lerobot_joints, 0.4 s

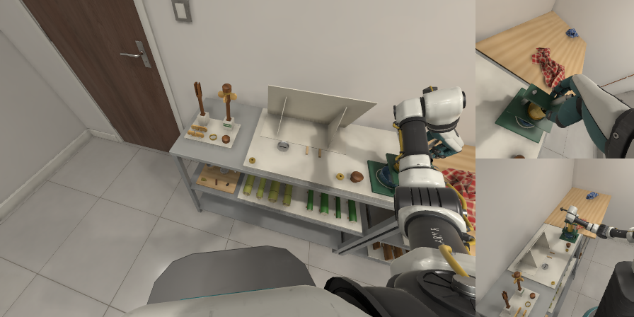R joints 38 45 58 -1 -97 83, 408 -697 208, 4 0 -100, -36 -93 -2, 28, tips 15 25 124, 23 68 126, 6 68 125, -10 43 56, -22 42 51. Torso joints 410. Base. Camera 70 -15 705, 60 -6 -79, -10 -99 0
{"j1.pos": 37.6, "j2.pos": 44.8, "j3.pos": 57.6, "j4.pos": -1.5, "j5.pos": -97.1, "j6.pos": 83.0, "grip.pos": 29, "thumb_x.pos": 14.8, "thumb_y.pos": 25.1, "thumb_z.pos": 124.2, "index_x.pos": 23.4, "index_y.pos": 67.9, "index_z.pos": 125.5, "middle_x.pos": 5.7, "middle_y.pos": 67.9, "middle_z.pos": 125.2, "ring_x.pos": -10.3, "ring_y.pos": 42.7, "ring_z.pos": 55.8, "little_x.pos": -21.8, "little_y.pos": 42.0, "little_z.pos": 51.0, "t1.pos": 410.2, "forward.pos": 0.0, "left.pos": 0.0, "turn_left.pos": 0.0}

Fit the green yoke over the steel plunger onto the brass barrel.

{"j1.pos": 37.8, "j2.pos": 44.7, "j3.pos": 57.2, "j4.pos": -1.6, "j5.pos": -96.8, "j6.pos": 82.9, "grip.pos": 34, "thumb_x.pos": 14.8, "thumb_y.pos": 21.7, "thumb_z.pos": 124.3, "index_x.pos": 23.4, "index_y.pos": 71.5, "index_z.pos": 125.5, "middle_x.pos": 5.7, "middle_y.pos": 71.4, "middle_z.pos": 125.2, "ring_x.pos": -10.6, "ring_y.pos": 43.0, "ring_z.pos": 55.7, "little_x.pos": -21.2, "little_y.pos": 41.5, "little_z.pos": 51.4, "t1.pos": 410.2, "forward.pos": 0.1, "left.pos": -0.2, "turn_left.pos": 0.0}
